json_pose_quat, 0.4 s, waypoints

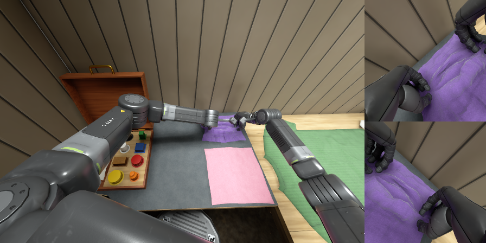R 627 -130 835, -1 5 -100, 86 51 2, 21, tips 15 27 123, 21 51 124, 4 76 125, -12 60 122, -28 90 109. L 570 24 835, 3 -5 -100, -98 -18 -2, 9, tips 16 -38 122, 20 -59 124, 4 -67 126, -13 -58 121, -28 -60 110. Base. Head 18 48. Camera 74 24 1429, 62 21 -75, 31 -95 0
{"right": {"position": [0.627, -0.130, 0.835], "rotation": [0.016, -0.495, -0.868, -0.021], "gripper": 0.021, "thumb": [0.015, 0.027, 0.123], "index": [0.021, 0.051, 0.124], "middle": [0.004, 0.076, 0.125], "ring": [-0.012, 0.060, 0.122], "little": [-0.028, 0.090, 0.109]}, "left": {"position": [0.570, 0.024, 0.835], "rotation": [0.007, 0.768, -0.640, 0.027], "gripper": 0.009, "thumb": [0.016, -0.038, 0.122], "index": [0.020, -0.059, 0.124], "middle": [0.004, -0.067, 0.126], "ring": [-0.013, -0.058, 0.121], "little": [-0.028, -0.060, 0.110]}, "base": [0.000, 0.000, 0.000], "head": [0.316, 0.839]}

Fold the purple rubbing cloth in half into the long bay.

{"right": {"position": [0.625, -0.132, 0.830], "rotation": [0.019, -0.496, -0.868, -0.018], "gripper": 0.002, "thumb": [0.015, 0.030, 0.122], "index": [0.021, 0.048, 0.123], "middle": [0.004, 0.070, 0.124], "ring": [-0.012, 0.058, 0.122]}, "left": {"position": [0.567, 0.023, 0.831], "rotation": [0.012, 0.768, -0.640, 0.023], "gripper": 0.003, "thumb": [0.016, -0.040, 0.121], "index": [0.020, -0.057, 0.123], "middle": [0.004, -0.061, 0.125], "ring": [-0.013, -0.056, 0.122], "little": [-0.028, -0.059, 0.110]}}
